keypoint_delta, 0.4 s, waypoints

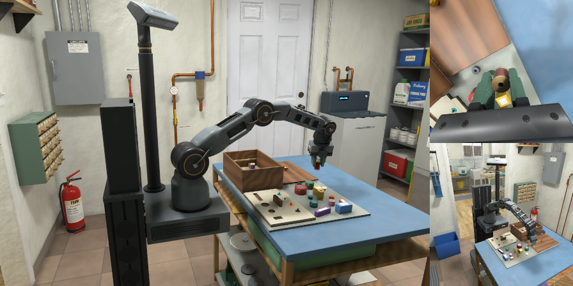R 466 439 1260, 1 97 26, 100 0 -5, 26. Base. Camera 561, 0 26 96, 100 1 0

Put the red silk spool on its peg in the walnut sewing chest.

R421472531517500497467500503 B500500500
